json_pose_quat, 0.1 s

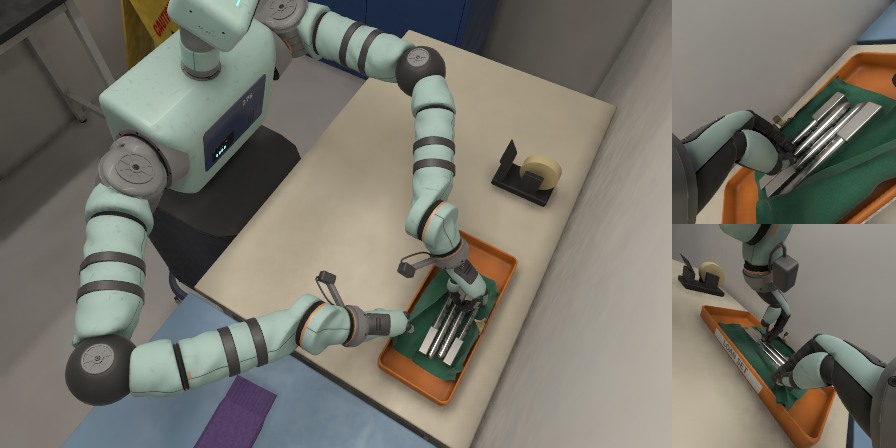R 584 -143 57, 11 42 -90, 89 37 28, 0, tips 9 40 104, 15 39 104, 1 43 108. L 664 -45 40, 3 -5 -100, -100 3 -3, 1, tips 11 -34 103, 17 -47 105, 3 -49 105. Base. Camera 654 -457 883, -28 44 -85, 85 52 -1
{"right": {"position": [0.584, -0.143, 0.057], "rotation": [0.068, -0.520, -0.826, -0.209], "gripper": 0.000, "thumb": [0.009, 0.040, 0.104], "index": [0.015, 0.039, 0.104], "middle": [0.001, 0.043, 0.108]}, "left": {"position": [0.664, -0.045, 0.040], "rotation": [0.007, 0.694, -0.719, 0.027], "gripper": 0.001, "thumb": [0.011, -0.034, 0.103], "index": [0.017, -0.047, 0.105], "middle": [0.003, -0.049, 0.105]}, "base": [0.000, 0.000, 0.000]}

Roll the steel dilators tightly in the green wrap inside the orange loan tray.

{"right": {"position": [0.584, -0.145, 0.056], "rotation": [0.087, -0.492, -0.835, -0.230], "thumb": [0.014, 0.053, 0.099], "index": [0.016, 0.030, 0.100], "middle": [0.004, 0.034, 0.103]}, "left": {"position": [0.650, -0.053, 0.042], "rotation": [0.004, 0.707, -0.707, 0.004], "gripper": 0.012, "thumb": [0.013, -0.027, 0.104], "index": [0.018, -0.052, 0.106], "middle": [0.003, -0.052, 0.105]}}
